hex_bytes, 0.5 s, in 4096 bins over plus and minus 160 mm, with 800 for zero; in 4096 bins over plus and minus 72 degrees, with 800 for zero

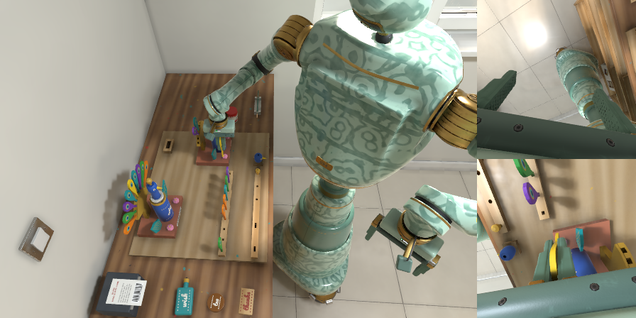R -115 958 779, -1 100 -9, -100 0 7, 6. L 321 740 270, 0 100 0, -70 0 71, 110. Base. Camera 1126, -4 80 60, 100 5 0

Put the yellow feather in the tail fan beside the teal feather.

52AA4D3BD800800800F1A800800800800800800000800800800
